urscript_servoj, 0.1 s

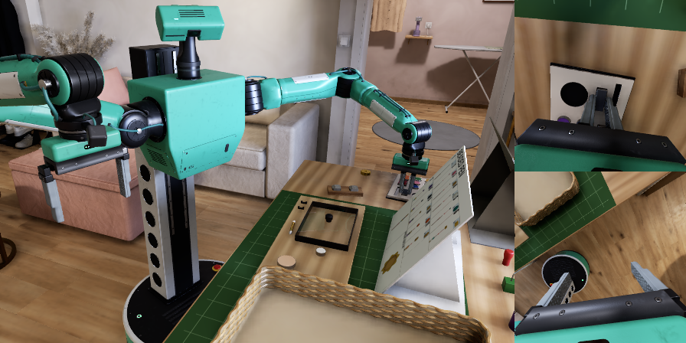R joints 1 112 13 102 115 -98 17, 445 -531 305, 0 0 -100, 0 -100 0, 110. L joints 102 61 -117 85 98 -74 -53, 618 472 25, -1 0 -100, -97 -25 1, 17. Torso joints 538. Base. Camera 1054 -788 624, -61 68 -40, 74 67 1
servoj([0.0219, 1.9614, 0.2243, 1.7885, 2.0100, -1.7095, 0.2893]) # right
rq_move(0) # right
servoj([1.7831, 1.0589, -2.0436, 1.4908, 1.7057, -1.2963, -0.9334]) # left
rq_move(216) # left
set_torso([0.538])
set_base([0.000, 0.000, 0.0000])

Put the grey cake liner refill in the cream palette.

servoj([1.7812, 1.0580, -2.0438, 1.4896, 1.7059, -1.2955, -0.9338]) # left
rq_move(181) # left
set_base([0.000, 0.000, 0.0003])
